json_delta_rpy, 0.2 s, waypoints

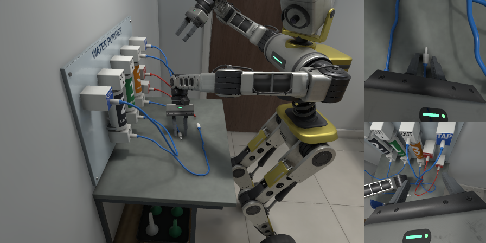R 454 -203 346, 65 16 -75, 24 -97 0, 82. L 480 40 16, 1 47 -88, 100 -3 0, 30. Base. Camera 556 849 616, -9 -83 -55, -100 10 1

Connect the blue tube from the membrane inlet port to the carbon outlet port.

{"right": {"position": {"x": 0.5, "y": -0.5, "z": 1.1}, "rotation": {"roll": -0.3, "pitch": 0.0, "yaw": -0.6}}, "left": {"grip": 0.00}, "base": {"forward": 0.7, "left": 0.0, "turn_left": 0.0}}
